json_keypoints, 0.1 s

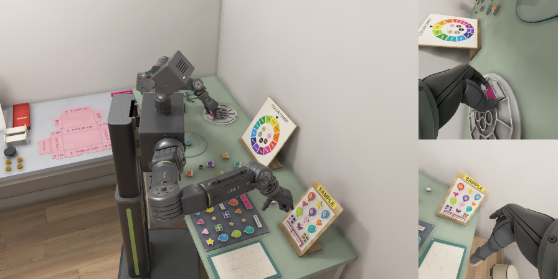R 439 -379 304, 0 0 -100, 100 0 0, 60, tips 13 -11 103, 13 88 104, 5 36 62, -9 33 56, -18 33 50. L 303 540 28, 22 20 -95, -67 74 0, 17, tips 13 -19 104, 12 -59 105, 5 -38 53, -9 -36 47, -18 -35 43. Base. Camera 98 -1173 1265, 9 77 -64, 100 -8 5
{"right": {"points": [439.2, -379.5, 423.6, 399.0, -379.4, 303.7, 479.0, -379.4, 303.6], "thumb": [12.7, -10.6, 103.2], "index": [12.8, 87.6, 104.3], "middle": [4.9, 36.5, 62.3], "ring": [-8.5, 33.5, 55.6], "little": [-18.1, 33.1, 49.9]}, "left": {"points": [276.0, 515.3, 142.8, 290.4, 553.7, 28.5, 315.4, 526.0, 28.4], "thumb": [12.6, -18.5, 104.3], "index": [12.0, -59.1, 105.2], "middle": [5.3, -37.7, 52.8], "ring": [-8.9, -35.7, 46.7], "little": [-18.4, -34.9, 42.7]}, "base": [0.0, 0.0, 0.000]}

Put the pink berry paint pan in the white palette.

{"right": {"points": [439.0, -379.6, 423.6, 399.0, -379.5, 303.7, 478.8, -379.5, 303.6], "thumb": [12.5, -10.3, 103.3], "index": [12.7, 89.0, 104.2], "middle": [5.5, 36.1, 63.0], "ring": [-8.6, 33.5, 55.6], "little": [-17.9, 33.2, 49.9]}, "left": {"points": [277.6, 515.8, 138.3, 297.2, 548.5, 24.0, 311.9, 531.8, 23.9], "thumb": [13.5, -30.5, 101.9], "index": [14.1, -47.4, 102.6], "middle": [5.3, -37.7, 52.7], "ring": [-8.6, -35.5, 46.9], "little": [-17.9, -34.5, 43.0]}, "base": [0.1, 0.0, 0.000]}
